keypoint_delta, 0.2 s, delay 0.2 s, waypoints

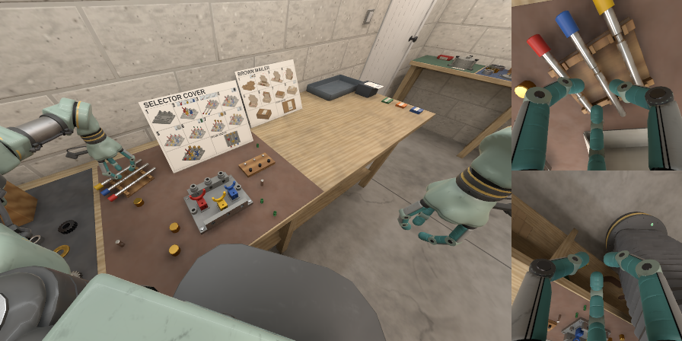R 381 383 181, 0 100 0, -69 0 -73, 23, tips 0 -20 147, 16 10 146, -16 9 146. L -523 485 461, 0 100 -1, -85 1 53, 38, tips 0 27 146, 23 -13 147, -23 -13 147. Base. Head 15 46. Camera 1376, 0 72 69, 100 0 0

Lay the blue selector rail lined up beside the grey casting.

R500500500504500503498500497t500499500i501500501m499500501 L501526501505501498497501503t500499500i500501499m500500500 B500500500
